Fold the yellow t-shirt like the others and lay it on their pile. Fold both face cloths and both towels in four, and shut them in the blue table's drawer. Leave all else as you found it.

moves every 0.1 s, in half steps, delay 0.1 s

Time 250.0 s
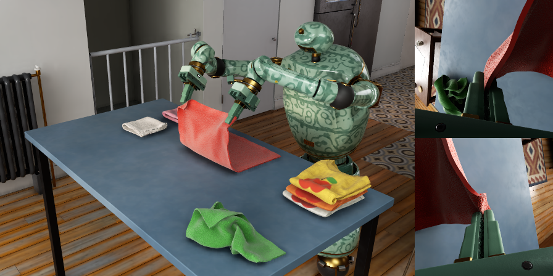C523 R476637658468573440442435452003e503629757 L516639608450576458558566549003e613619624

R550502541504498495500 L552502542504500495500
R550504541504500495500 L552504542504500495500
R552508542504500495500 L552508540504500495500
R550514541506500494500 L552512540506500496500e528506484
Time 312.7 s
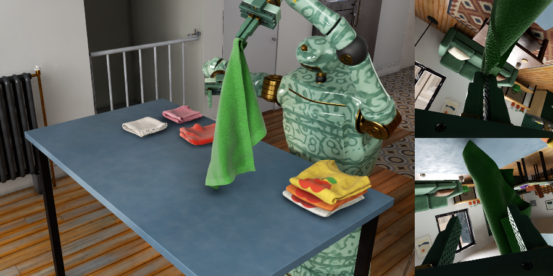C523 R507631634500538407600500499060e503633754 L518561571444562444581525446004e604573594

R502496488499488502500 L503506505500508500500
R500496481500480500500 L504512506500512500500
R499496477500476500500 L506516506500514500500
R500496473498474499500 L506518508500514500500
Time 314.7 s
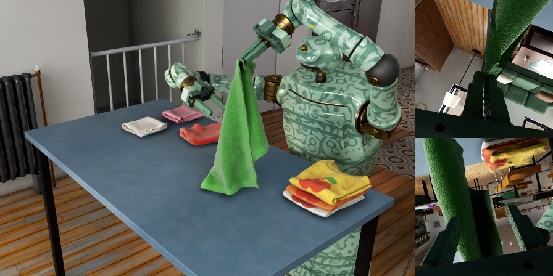C523 R505628612566537434571500571060e487634713 L522578578426562473551524417004e618581566

L502498501
hold
hold
hold
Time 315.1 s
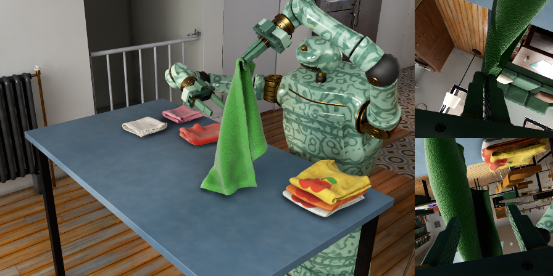C523 R505628612565537434571500570060e487634713 L522578578426562473551525417004e618581566

hold
hold
hold
hold
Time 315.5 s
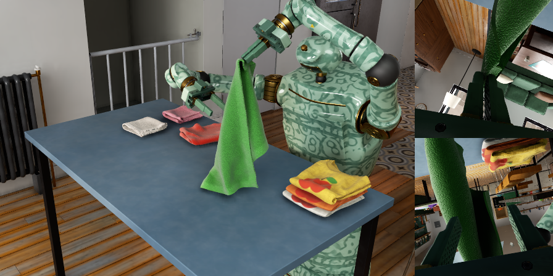C523 R505628612565537434571500570060e487634713 L522578578426562473551525417004e618581566

hold
hold
hold
hold
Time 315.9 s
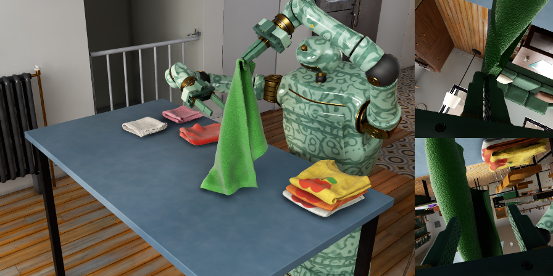C523 R505628612565537434571500570060e487634713 L522578578426562473551524417004e618581566

hold
hold
hold
hold
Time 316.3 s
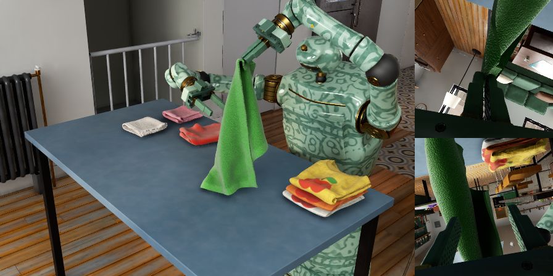C523 R505628612565537434571500570060e487634713 L522578578426562473551524417004e618581566

hold
hold
R508500494499498502480
R515500486
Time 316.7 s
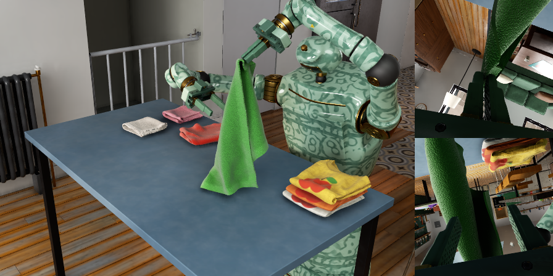C523 R505628612565537434571500570058e487634713 L522578578426562473551524417004e618581566

R524500476502498501500
R531500470502498501500
R536500467501498503500
R534502467
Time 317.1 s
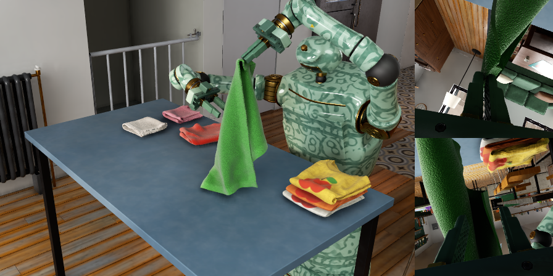C523 R511629605566539436570500572040e487633707 L522578577426562473551524417004e618581566

R534502467501498503500
R534504467e502490469
R535504469502498501500
R535506469
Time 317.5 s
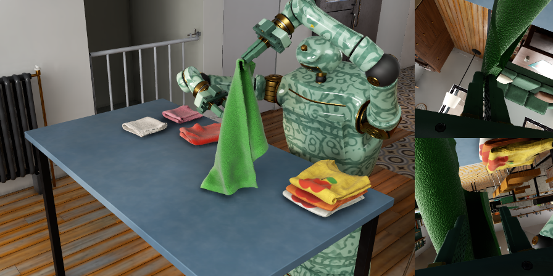C523 R519630598567540437568500573040e487632700 L522578577426562473551524417004e618581566

R535510469
R533514471499500502500
R532516472
R531518474
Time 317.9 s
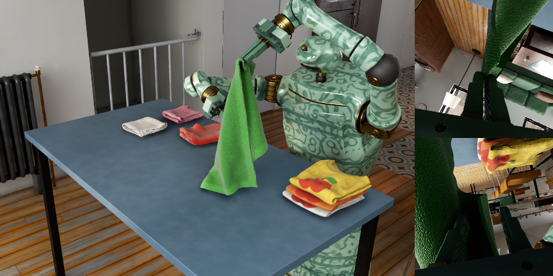C523 R525632592567541438568500573040e488632696 L522578577426562473551524417004e618581566

R525518481
R517514487
R510506495
hold
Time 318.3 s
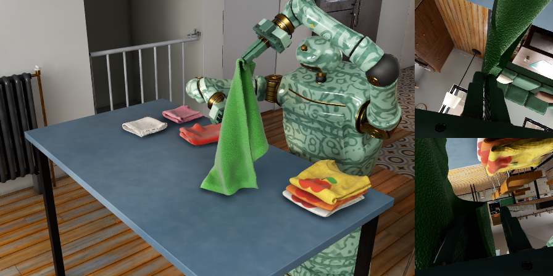C523 R529636588567541438568500573040e488634691 L522578577426562473551524417004e618581566

hold
hold
R500500500
hold
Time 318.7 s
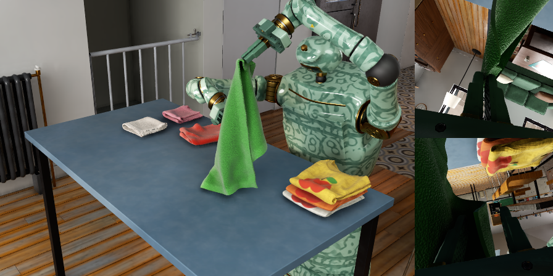C523 R529636588567541438568500573040e488634691 L522578578426562473551524417004e618581566

hold
hold
hold
hold
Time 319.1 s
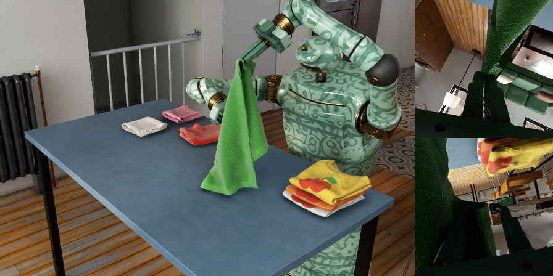C523 R529636588567541438568500573040e488634691 L522578577426562473551525417004e618581566

hold
hold
hold
hold
R502498501500500500460
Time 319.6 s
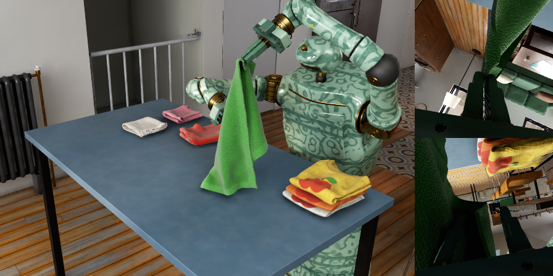C523 R529636588567541438568500573040e488634691 L522578577426562473551525417004e618581566

hold
hold
hold
hold
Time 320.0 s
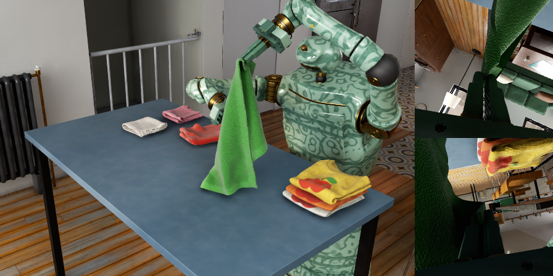C523 R529636588567541438568500573003e488634691 L522578577426562473551525417004e618581566

hold
hold
hold
hold
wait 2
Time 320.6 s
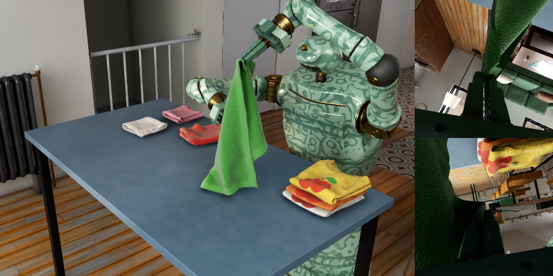C523 R529636588567541438568500573003e488634691 L522578577426562473551524417004e618581566

hold
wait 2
R494494511501502504500 L508500494504498501500
R489488520503506511500 L514504488510492503500
R484480531505508518500 L525506481517488506500
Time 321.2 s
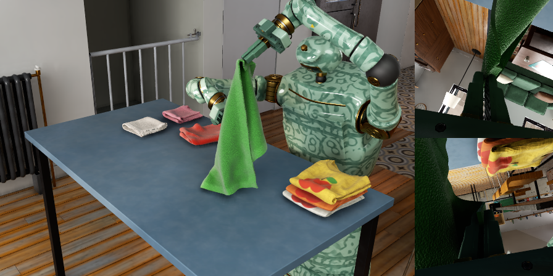C523 R528635589565542437569501572003e488632694 L522578576426562473552526419004e619582564

R479474538505510523500 L530508478522484505500
R476470541505510525500 L533508477525482506500
R479468539504510527500 L531508481525482506500
R481466538506510527500 L531506483525482506500
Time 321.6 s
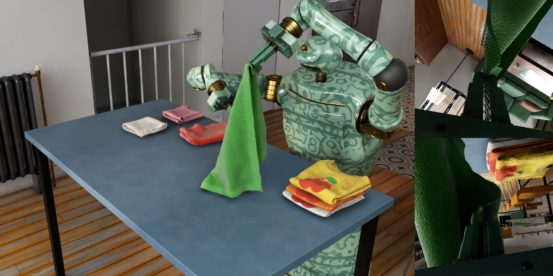C523 R525631596554553435573509568003e488625700 L528580572427563474559539429004e623584560

R482462536507512525500e512446533 L531504487523482505500
R482462536507512525500e515448532 L529502495523480505500
R485460535504510527500e516452528 L525500500523480505500
R485458533505510525500 L527498502523482505500
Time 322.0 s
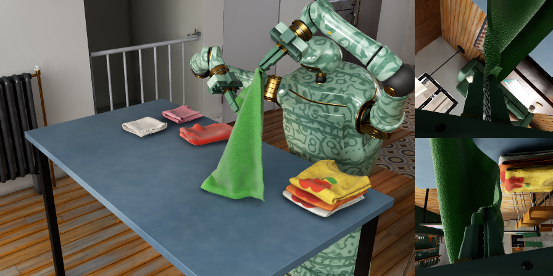C523 R520622604535566433575522562003e491612709 L534581569428564475566555449004e629586557

R488456532507510525500 L526500504525482506500
R488454530507512525500 L525500506525482506500
R490450530504512527500 L525496508525480506500e507510492
R493448534504510527500 L529494509523480505500e499512491
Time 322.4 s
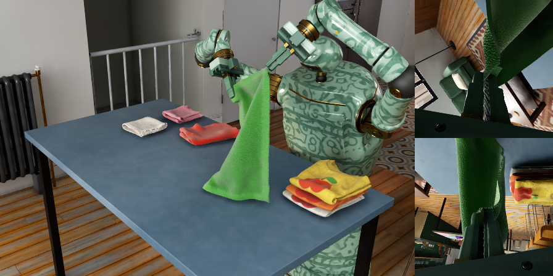C523 R517613611517573434575534557003e496602712 L540582570428565477569565469004e632587555

R494446532507510525500 L527496509523482505500
R495446528507512525500 L526496510523482505500
R498446525504512527500e525462500 L528494511525482506500
R501448523504510527500e521468492 L527494513525482508500
